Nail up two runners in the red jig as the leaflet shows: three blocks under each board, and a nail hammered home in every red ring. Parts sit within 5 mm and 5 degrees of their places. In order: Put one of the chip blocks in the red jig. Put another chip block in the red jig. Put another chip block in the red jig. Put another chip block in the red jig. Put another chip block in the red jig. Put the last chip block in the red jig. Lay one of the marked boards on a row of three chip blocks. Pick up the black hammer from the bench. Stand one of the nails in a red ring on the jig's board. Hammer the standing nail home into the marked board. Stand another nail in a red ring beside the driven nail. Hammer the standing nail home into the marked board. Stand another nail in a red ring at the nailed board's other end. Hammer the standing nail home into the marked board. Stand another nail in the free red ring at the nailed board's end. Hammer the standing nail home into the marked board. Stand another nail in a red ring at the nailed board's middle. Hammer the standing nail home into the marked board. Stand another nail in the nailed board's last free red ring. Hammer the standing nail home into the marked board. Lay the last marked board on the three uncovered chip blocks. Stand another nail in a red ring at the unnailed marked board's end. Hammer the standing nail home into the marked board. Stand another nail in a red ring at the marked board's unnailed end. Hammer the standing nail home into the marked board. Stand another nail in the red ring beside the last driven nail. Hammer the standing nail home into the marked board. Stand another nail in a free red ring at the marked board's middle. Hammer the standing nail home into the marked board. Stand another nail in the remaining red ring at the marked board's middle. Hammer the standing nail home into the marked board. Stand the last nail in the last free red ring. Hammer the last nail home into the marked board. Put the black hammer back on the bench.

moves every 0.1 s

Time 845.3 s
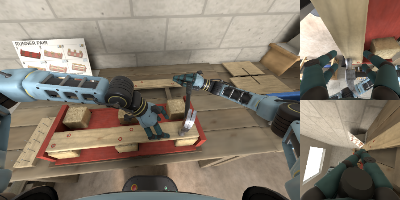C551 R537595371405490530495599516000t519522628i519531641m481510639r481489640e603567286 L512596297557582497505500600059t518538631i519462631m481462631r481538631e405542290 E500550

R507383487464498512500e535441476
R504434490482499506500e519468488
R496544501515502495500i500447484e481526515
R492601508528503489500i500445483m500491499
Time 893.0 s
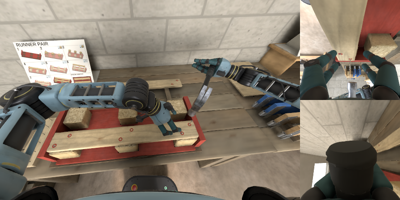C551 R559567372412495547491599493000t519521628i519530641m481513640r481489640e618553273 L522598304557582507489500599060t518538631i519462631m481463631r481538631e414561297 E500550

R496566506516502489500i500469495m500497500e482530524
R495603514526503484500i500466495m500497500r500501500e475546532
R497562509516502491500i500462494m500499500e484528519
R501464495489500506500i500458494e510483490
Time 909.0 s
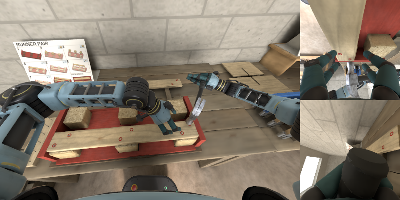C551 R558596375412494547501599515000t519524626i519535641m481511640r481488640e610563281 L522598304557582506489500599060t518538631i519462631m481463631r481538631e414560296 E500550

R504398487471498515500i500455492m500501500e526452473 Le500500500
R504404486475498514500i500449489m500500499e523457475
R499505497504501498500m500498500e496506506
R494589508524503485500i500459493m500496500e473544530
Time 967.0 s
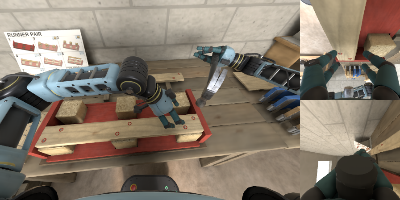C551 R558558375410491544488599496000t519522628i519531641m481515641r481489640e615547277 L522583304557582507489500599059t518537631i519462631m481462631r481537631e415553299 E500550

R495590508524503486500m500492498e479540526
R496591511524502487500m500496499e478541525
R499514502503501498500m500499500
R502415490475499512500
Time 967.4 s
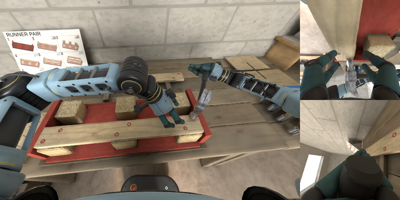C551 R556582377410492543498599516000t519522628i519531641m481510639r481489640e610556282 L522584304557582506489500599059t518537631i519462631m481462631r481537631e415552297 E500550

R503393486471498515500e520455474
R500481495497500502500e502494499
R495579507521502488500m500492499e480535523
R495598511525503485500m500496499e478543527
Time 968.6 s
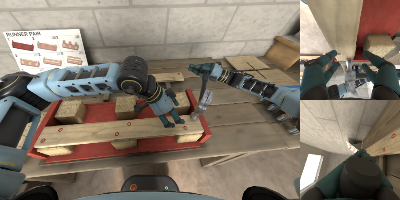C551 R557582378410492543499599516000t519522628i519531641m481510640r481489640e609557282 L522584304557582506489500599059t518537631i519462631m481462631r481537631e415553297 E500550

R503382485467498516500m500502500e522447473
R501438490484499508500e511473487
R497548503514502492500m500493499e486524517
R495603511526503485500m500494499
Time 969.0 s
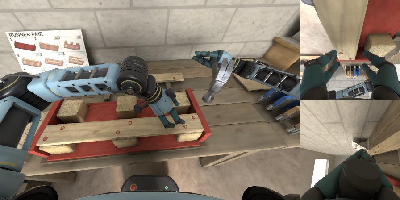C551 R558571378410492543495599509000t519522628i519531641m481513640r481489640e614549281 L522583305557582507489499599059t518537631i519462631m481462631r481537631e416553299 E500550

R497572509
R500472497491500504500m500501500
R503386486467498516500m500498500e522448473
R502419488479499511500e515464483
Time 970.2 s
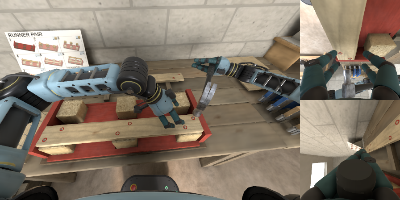C551 R559573375410499544495600492000t519522628i519531641m481517641r481489640e614549278 L522584304557582507489500599059t518537631i519462631m481462631r481537631e415553298 E500550

Rm500495499
R499499500497500500500m500493499
hold
Rm500487498
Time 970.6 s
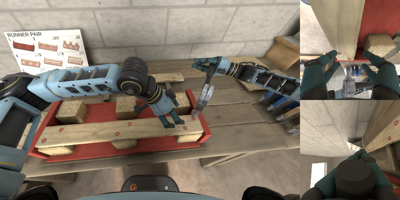C551 R559573375410499544496600493000t519522628i519531641m481519641r481489640e614549278 L522584304557582507489500599059t518537631i519462631m481462631r481537631e415553298 E500550

R497466498493500507500m500486497
R495420497489499516500m500488498
R492449501499499511500m500488497e499491501
R490543507521501495500
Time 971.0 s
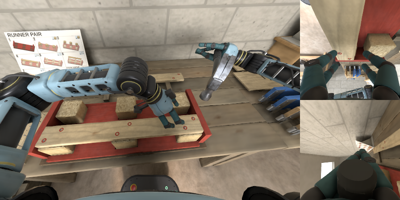C551 R558556376411490543486599493000t519522628i519531641m481510639r481489640e616545276 L522584304557582507489500599059t518537631i519462631m481462631r481537631e415553298 E500550

R491606510532503485500m500490498e473550534
R495591509525503488500m500491497e477543525
R499503500499501500500m500492498e500499500
R503406489471498514500m500503501e521458475
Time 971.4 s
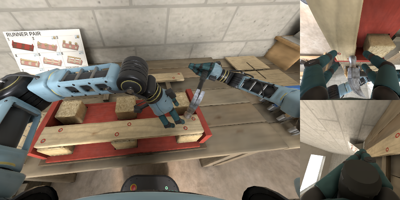C551 R556577377410489543494599513000t519522628i519531641m481503637r481488640e609557282 L522584304557582506489500599059t518537631i519462631m481462631r481537631e415553297 E500550

R504399486471498514500m500507502e521454475
R499494496499500500500m500504501
R495586507522502487500m500498500e477539526
R495595511524502486500m500499500e475544529
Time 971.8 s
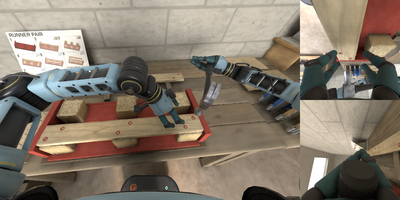C551 R557576378410489543494599513000t519522628i519531641m481511640r481489640e612552282 L522584305557582507489500599059t518537631i519462631m481462631r481537631e415553299 E500550

R498526504506501496500e494512506
R502424491478499511500e518465480 Le499501500
R503390485469498516500e523451472
R500471493493500503500e506488495
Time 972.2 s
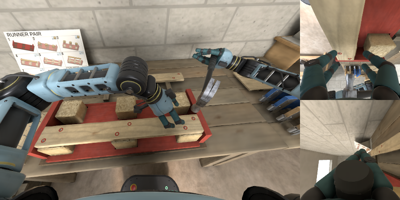C551 R557558376411488543485599497000t519522628i519531641m481516641r481489640e614548279 L522583304557582507489500599059t518537631i519462631m481462631r481537631e415553298 E500550

R496573505519502489500m500496499e480535523
R495601511526503485500m500495499e475548529
R498548506513502493500m500498500e488522513
R502443494484500508500e514472485 Le499500500
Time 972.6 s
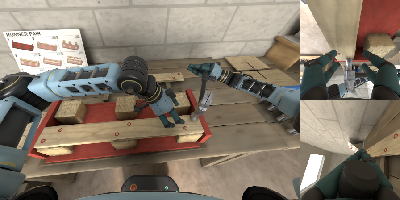C551 R556581378410489542496599516000t519522628i519531641m481511640r481489640e608557283 L522584304557582506489500599059t518537631i519462631m481462631r481537631e415553297 E500550

R504384485468498516500e525448470
R501448491487500506500e511478489
R496557504516502491500e483529518
R495603511526503485500m500493499e473547531
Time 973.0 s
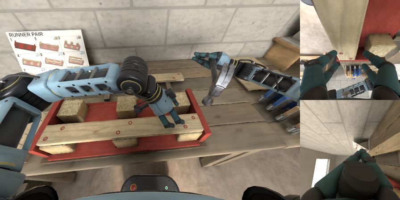C551 R558566378411489544490599505000t519522628i519531641m481512640r481489640e613550282 L522583304557582507489499599059t518537631i519462631m481462631r481537631e416553300 E500550

R497564508517502491500m500499500e483530518
R501461496489500506500m500501500e511481490
R503384486467498516500e525447471
R501428490482499509500e515468483
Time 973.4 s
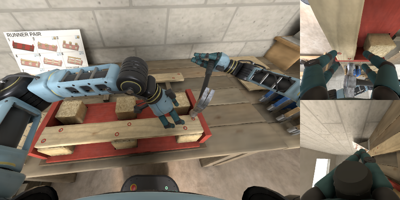C551 R558560377411488543486599500000t519521628i519530641m481521641r481489640e612550280 L522584304557582507489500599059t518537631i519462631m481462631r481537631e415553298 E500550

R496539502512502494500m500494499e488522512
R495602510526503485500m500493499e474548527
R497579509
R501482499494501503500m500499500
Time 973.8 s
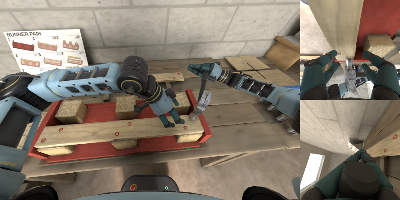C551 R557583379410489542496598518000t519522628i519531641m481512640r481488640e607558284 L522584304557582506489500599059t518537631i519462631m481462631r481537631e415553297 E500550

R503391487469498515500m500498499e524449473
R502411487477499512500
R498517499507501496500m500495499
R495596509525503485500m500492499
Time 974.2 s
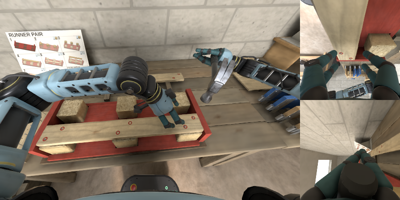C551 R558567379411489543491599507000t519522628i519531641m481512640r481489640e614548281 L522583305557582507489499599059t518537631i519462631m481462631r481537631e416553300 E500550

R496590511523502487500m500497500e475542525
R499505501500501500500m500499500e499499502
R502406489472498514500e521453476
R503399486473498514500
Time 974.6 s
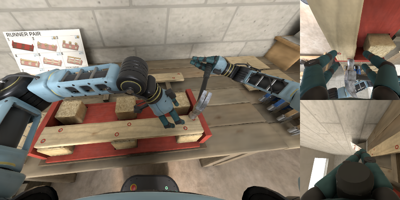C551 R557572378410489543492599508000t519522628i519531641m481513640r481489640e611552281 L522584304557582506489500599059t518537631i519462631m481462631r481537631e415553297 E500550

R499498497502501499500m500501500
R495587507523503487500t500534462m500494499
R496595511524503486500t500534463m500496499e475545526
R499517503503501498500e495504506
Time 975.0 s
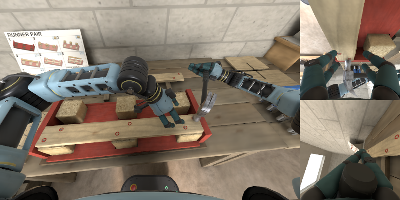C551 R557583379410489542496598518000t519522628i519531641m481512640r481489640e608558284 L522584304557582506489500599059t518537631i519462631m481462631r481537631e415553297 E500550

R502411491474498513500
R502400487473499514500
R498495497501501499500
R495584506522503487500m500495500e477541524
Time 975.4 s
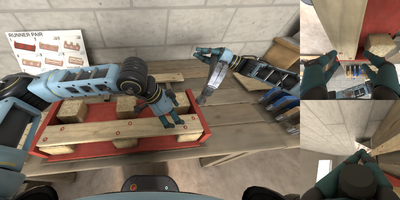C551 R558566379411489543490599505000t519522628i519531641m481513640r481489640e614549281 L522583304557582507489499599059t518537631i519462631m481462631r481537631e416553299 E500550

R496593510524503487500m500495499
R499516503503501498500m500498500
R503411490474498513500e521456477 Le499500500
R503399486472498514500
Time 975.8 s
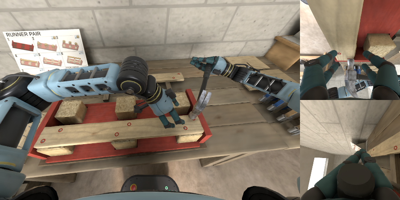C551 R558566378411489543489599504000t519521628i519530641m481519641r481489640e610553282 L522584304557582506489500599059t518537631i519462631m481462631r481537631e415553297 E500550

R499495496501501499500
R495584507522503487500m500490498
R496594511524502486500m500496499
R499539503505501494500e492514506
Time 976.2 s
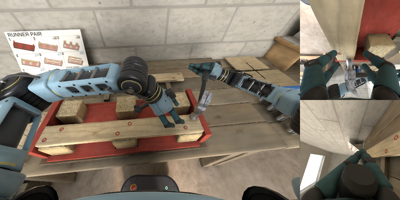C551 R557583380410489543497598519000t519522628i519531641m481510639r481489640e607558284 L522584304557582506489500599059t518537631i519462631m481462631r481537631e415553297 E500550

R503480489479500500500e515473487
R504459483469500502500
R504466487476501502500
Rm500498500
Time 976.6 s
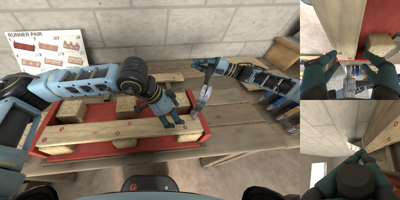C551 R559573377410499545496600492000t519522628i519531641m481516640r481489640e613549280 L522584304557582507489500599059t518537631i519462631m481462631r481537631e415553298 E500550

Rm500493499
hold
Rm500490498
R499495497m500489498 L499497498
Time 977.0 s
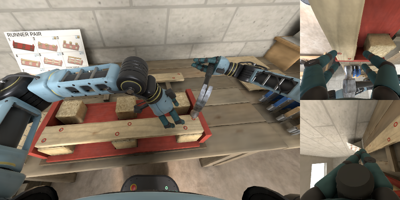C551 R559574376410500545496600493000t519522628i519531641m481516640r481489640e613549279 L522584304557582507489500599059t518537631i519462631m481462631r481537631e415553298 E500550

R499489498m500489498e498490502 L499491498e500491500
R499480498m500489498e499483502 L499482499e501484500
R498473499m500488498e498474502 L499474499e500476500
R498470498e499471501 L499472498e501475500
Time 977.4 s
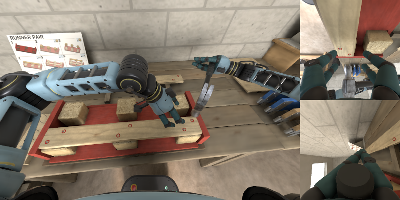C551 R559572376410499544496600493000t519522628i519531641m481514640r481489640e614548279 L522582304557582507489500599059t518537631i519462631m481462631r481537631e415552298 E500550

R498472498493500501500m500491498e498471503 L499474498e500474500
R499479498492500501500m500488498e498477503 L499482498e499480499
R499489499492500502500e497487503 Le499489499
Rm500488498e498495503
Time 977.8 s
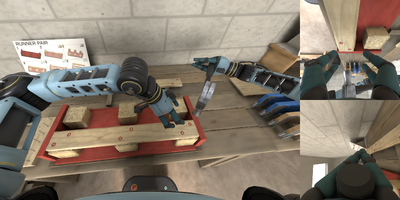C551 R559574377410500545495599490000t519522628i519531641m481515640r481489640e614549279 L522584304557582507489500599059t518537631i519462631m481462631r481537631e415553298 E500550

R499499498493499501500m500486497
Rm500485497
R498497498494500501500
Rm500485496
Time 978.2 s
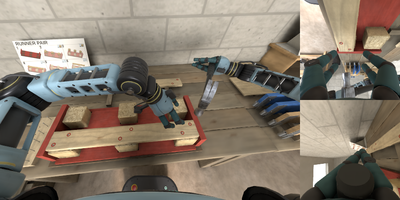C551 R559573376410501544495599489000t519522628i519531641m481514640r481489640e613549279 L522584304557582507489500599059t518537631i519462631m481462631r481537631e415553298 E500550

B503497500
R499498499 B511490500
B520480500
Rm500489497 B526474500
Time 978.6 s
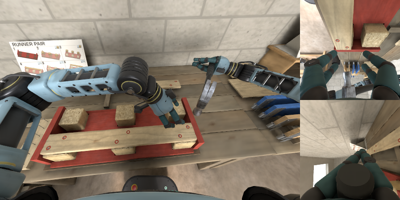C551 R559573377410501544496599489000t519522628i519531641m481508639r481489640e613549279 L522584305557582507489500599059t518537631i519462631m481462631r481537631e415553298 E500550

Rm500489497 B524476500
L501499499 B514486500
hold
Rm500490497
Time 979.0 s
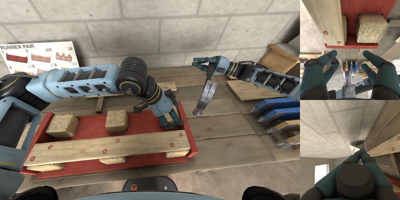C552 R558574376410500544495599489000t519522628i519531641m481508639r481489640e612548277 L521584303557582506489500599059t518537631i519462631m481462631r481537631e413553295 E500550

R494494494495500500500m500490498
hold
Rm500491498
Rm500492498
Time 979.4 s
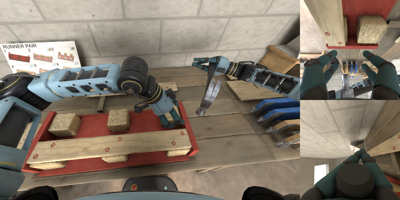C551 R559574377410501544495599489000t519522628i519531641m481510640r481489640e613549279 L522584304557582506489500599059t518537631i519462631m481462631r481537631e415553297 E500550

hold
Rm500492498
Rm500490498
hold
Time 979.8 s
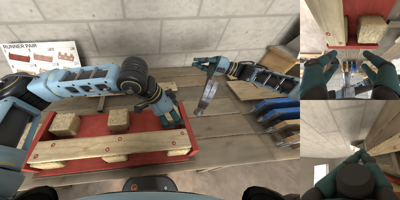C551 R559573377410501544496599489000t519522628i519531641m481512640r481489640e614549279 L522584304557582507489500599059t518537631i519462631m481462631r481537631e415553298 E500550

hold
R493501496495499501500 L496503496
R485504493496497501500 L491507491
R472511489496495500500m500487497 L484515484
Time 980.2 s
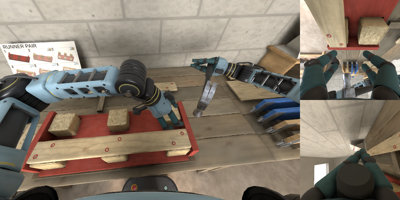C551 R556575375409500542495599489000t519522628i519531641m481513640r481489640e613549279 L520585302557582507489500599059t518537631i519462631m481462631r481537631e414554297 E500550

R462517486497493500500 L478521479
R455522483497491500500 L474527474
R455522482497491501500m500490497 L473528473
R467515486496493501500e491507511 L481520480
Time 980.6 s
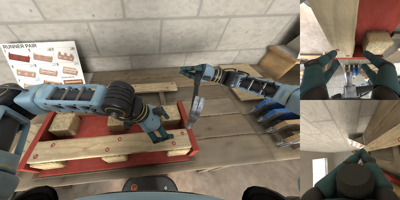C551 R542583370406500533497600491000t519522628i519531641m481509639r481489640e611553282 L512594294557582507488500599059t518537631i519462631m481462631r481537631e406558292 E500550

Re494500507 L490510489
R495500497m500490497
Rm500489497
hold
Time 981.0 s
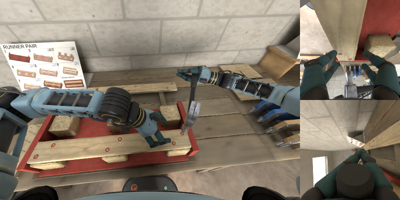C551 R540584369405499531496600492000t519522628i519531641m481507638r481489640e610553283 L511596293557582507489500599059t518537631i519462631m481462631r481537631e403559291 E500550

hold
R499498498495500499500
hold
L499499500
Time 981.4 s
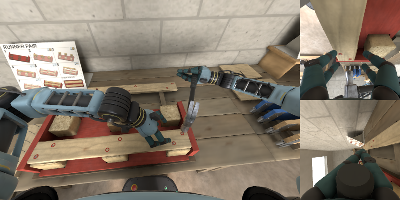C551 R540584369405500531497600492000t519522628i519531641m481508639r481489640e610553283 L511596293557582507489500599059t518537631i519462631m481462631r481537631e404559291 E500550

R499498499
Rm500491498
L499500499
hold
Rm500492498
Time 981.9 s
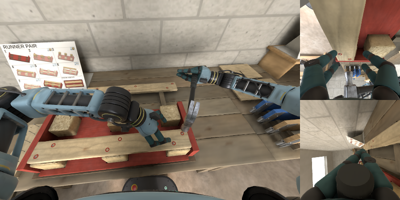C551 R540584369405500531497600492000t519522628i519531641m481509639r481489640e610553283 L511596293557582507489500599059t518537631i519462631m481462631r481537631e404559291 E500550

R498474495492500505500
R497429490487500513500e512481487
R494447491497500512500m500492499e508490492
R491531502519501501500e484527517
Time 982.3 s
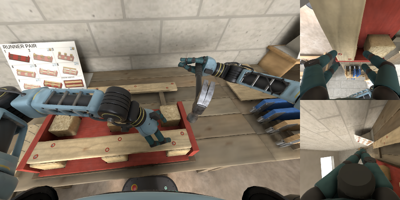C551 R539568367406490532487599490000t519522628i519531641m481508639r481489640e613549280 L511596293557582507489500599059t518537631i519462631m481462631r481537631e404559291 E500550

R490603511534502490500e462559535
R492596512528502490500m500497499e464554530
R497525503505501498500m500498500e491515507
R503428489476499507500m500499500e526460481
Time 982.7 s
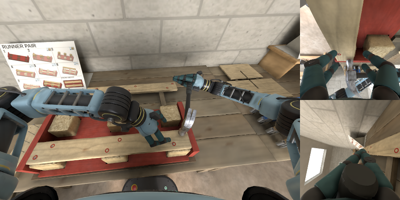C551 R537592370405489530493599514000t519522628i519531641m481505639r481489640e604564286 L511597293557582506489500599059t518537631i519462631m481462631r481537631e404559290 E500550

R507386481464498512500m500501500e535442470 Le501501500
R502459491488500504500m500497499e511482493
R495565506518502492500m500495499e474536522
R493603514529503488500m500497499e462555532
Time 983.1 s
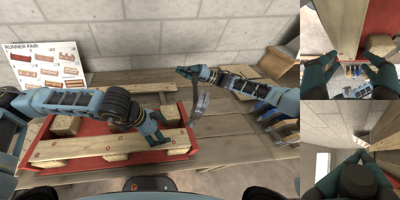C551 R538586370405489530492599509000t519522628i519531641m481508639r481489640e609556285 L511596294557582507489499599059t518537631i519462631m481462631r481537631e404560292 E500550

R495564508523502493500m500503500e476534516
R501465495493500503500e513480492 L500500499
R505386483468498511500e537441470 Le501500501
R504420486479499508500e525459479
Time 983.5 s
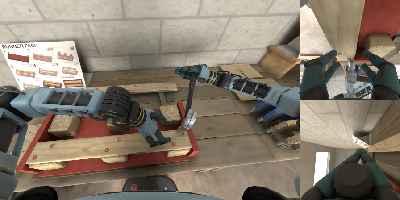C551 R538573368406488530487599501000t519521628i519530641m481518640r481489640e609555284 L511596293557582507489500599059t518537631i519462631m481462631r481537631e404559291 E500550

R497528501510502497500m500494499e488519510
R493599512528503489500m500494500e464552528
R494585512525503491500
R499503501501501500500
